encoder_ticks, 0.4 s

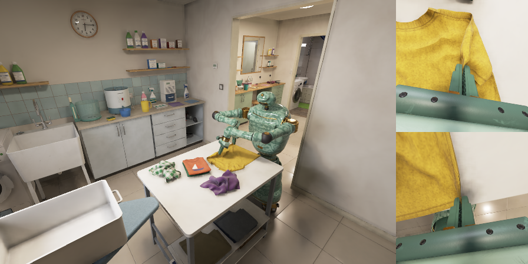R joints 99 44 -89 137 -133 111 55, 382 -151 822, 1 0 -100, 2 -100 0, 2. L joints 100 0 -83 65 -142 93 15, 652 -65 847, 35 -14 -93, -39 -92 -1, 3. Torso joints 182. Base. Camera 1607 932 1637, -54 -74 -40, -80 60 -2
3179,2553,1031,3602,538,3308,2672,2,3181,2045,1107,2790,431,3105,2222,3,182,0,0,2048

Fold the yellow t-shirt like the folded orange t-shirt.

3209,2515,1039,3592,557,3345,2681,2,3236,2035,1113,2764,470,3137,2158,3,182,0,0,2048
